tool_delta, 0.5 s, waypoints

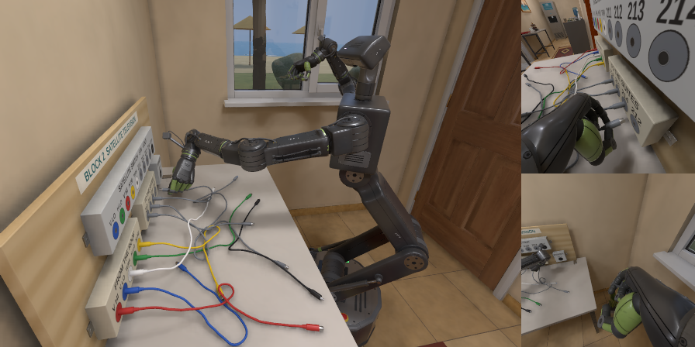R 180 168 1324, -23 82 -52, -91 1 41, 10, tips 17 29 107, 17 65 108, 7 44 74, -10 40 66, -21 40 59. L -319 506 826, -48 87 -13, -25 0 97, 1, tips 17 -35 106, 19 -56 108, 7 -45 63, -10 -43 56, -22 -42 51. Base. Camera 574, 1 45 89, 100 -3 0

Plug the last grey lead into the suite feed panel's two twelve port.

R500500500500500500501t501500500i500500500m500500500l500500500 L499501501500500500499t501492496i501508495m500500499r500500500l501500500 B500500500
